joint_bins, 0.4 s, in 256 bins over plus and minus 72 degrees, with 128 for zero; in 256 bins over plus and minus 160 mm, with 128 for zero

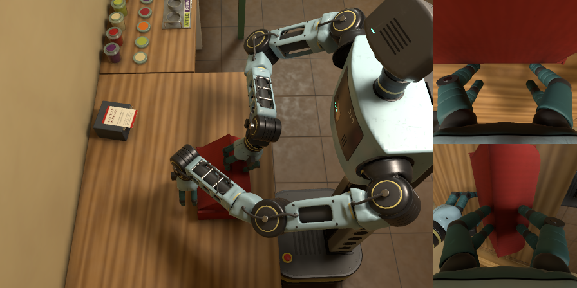R joints 55 23 -82 119 39 -99 -93, 383 -14 1037, 33 0 -94, -94 -1 -33, 43, tips 19 -30 131, 19 29 131, -19 29 131, -19 -29 131. L joints 57 2 -71 50 51 -80 -44, 541 26 931, 5 2 -100, -1 100 2, 79, tips 18 47 131, 19 -48 131, -19 -48 131, -19 48 131. Torso joints 871. Base. Camera 434 512 2184, 1 -46 -89, -100 3 -3

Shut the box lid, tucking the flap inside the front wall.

126 128 126 120 127 136 124 110 128 128 128 128 129 128 128 128 128 128 128 128 128 128 128 129 128 128 128 181 128 128 128 128 128 128 128 128 128 128 128 128 128 128 128 128
